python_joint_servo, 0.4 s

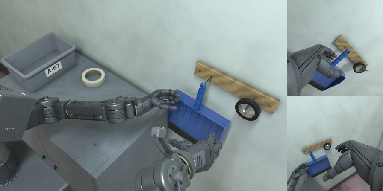R joints 45 131 -11 143 95 -40 116, 383 -272 419, 56 55 -61, 72 -70 3, 81, tips 13 -10 103, 18 89 104, 3 90 105, -11 90 102, -24 88 86. L joints 52 19 -61 106 -7 -47 149, 584 -94 252, 39 -92 -4, -92 -39 6, 44, tips 12 -14 104, 17 -71 105, 4 -71 105, -10 -72 102, -23 -73 92. Torso joints 777. Camera 9 -438 986, 53 44 -73, 64 -77 0
right.servo_j([0.790, 2.288, -0.185, 2.500, 1.659, -0.701, 2.023])
right.gripper.move(0.081)
right.move_thumb(0.013, -0.010, 0.103)
right.move_index(0.018, 0.089, 0.104)
right.move_middle(0.003, 0.090, 0.105)
right.move_ring(-0.011, 0.090, 0.102)
right.move_little(-0.024, 0.088, 0.086)
left.servo_j([0.908, 0.337, -1.072, 1.854, -0.114, -0.824, 2.597])
left.gripper.move(0.044)
left.move_thumb(0.012, -0.014, 0.104)
left.move_index(0.017, -0.071, 0.105)
left.move_middle(0.004, -0.071, 0.105)
left.move_ring(-0.010, -0.072, 0.102)
left.move_little(-0.023, -0.073, 0.092)
torso.move(0.777)

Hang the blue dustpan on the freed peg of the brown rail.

right.servo_j([0.786, 2.289, -0.184, 2.500, 1.655, -0.700, 2.026])
left.servo_j([0.877, 0.358, -1.077, 1.940, -0.128, -0.873, 2.596])
left.move_thumb(0.012, -0.014, 0.105)
left.move_ring(-0.010, -0.071, 0.102)
left.move_little(-0.023, -0.072, 0.092)
